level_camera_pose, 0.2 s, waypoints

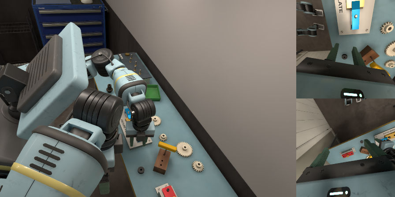R -60 468 242, 0 100 0, -19 0 98, 110. L 36 691 471, -1 100 0, 99 1 10, 42. Base. Camera 777, 8 67 74, 99 -11 0
R485617310500600500481500598110 L509673368499600500599501510042 B500500500

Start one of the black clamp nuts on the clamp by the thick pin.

L512673355500600500600500504042
